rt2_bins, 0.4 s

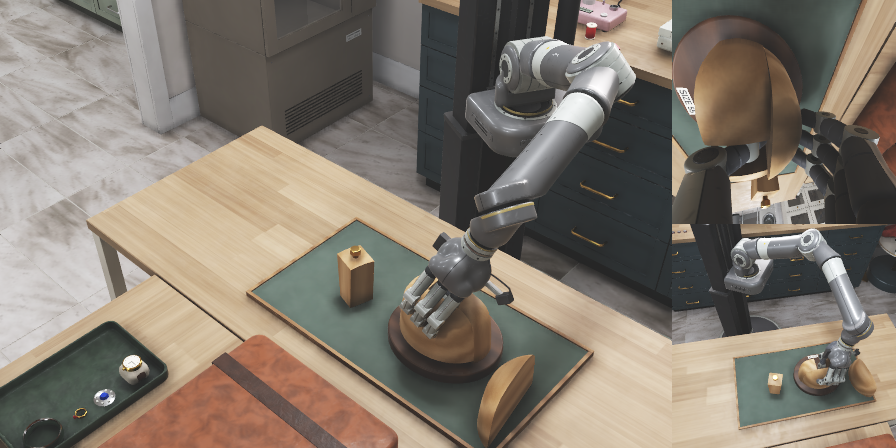R 600 -465 122, -18 -36 -91, 53 -82 22, 35, tips 0 -33 175, 30 25 178, 0 26 178, -30 21 178. Base. Camera 1592 -913 1198, -75 21 -62, 29 96 -3

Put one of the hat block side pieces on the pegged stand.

0 128 128 120 128 128 128 221 128 128 128 128 128 128 128 127 128 128 128 128 128 128 128
